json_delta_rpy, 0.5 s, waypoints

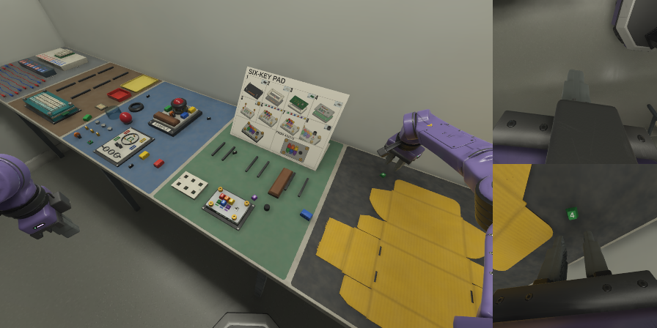R 647 -533 66, 13 -22 -97, 86 51 0, 26. L 331 440 151, 0 0 -100, -77 -64 0, 0. Base. Camera 129 2 638, 66 1 -75, 2 -100 0

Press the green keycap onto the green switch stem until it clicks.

{"right": {"position": {"x": -0.4, "y": 3.1, "z": -24.7}, "rotation": {"roll": -7.1, "pitch": -3.9, "yaw": 1.4}}, "left": {"position": {"x": -0.1, "y": 0.1, "z": -0.1}}, "base": {"forward": -0.1, "left": 0.0, "turn_left": 0.0}}
